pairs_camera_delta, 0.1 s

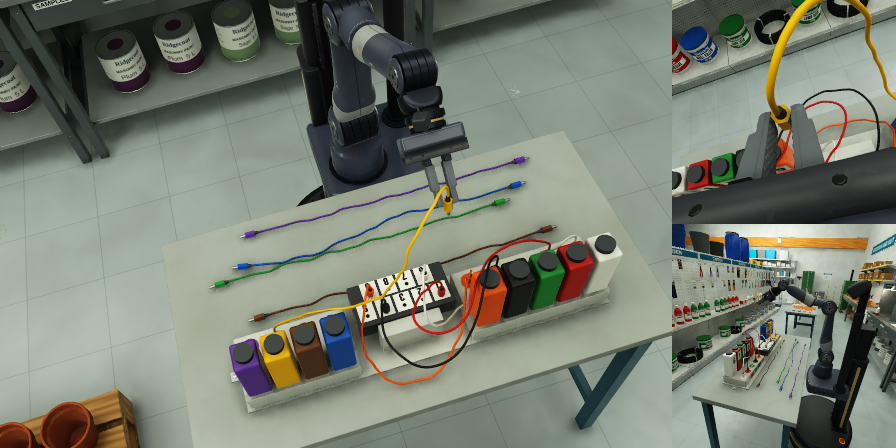R 191 -45 1182, 26 96 8, -96 27 -4, 15. Base. Camera 1443, -10 -54 -83

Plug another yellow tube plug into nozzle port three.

position x=-12 y=+49 z=-5 rotation rx=-2.9 ry=-1.3 rz=-0.5 grip=-15
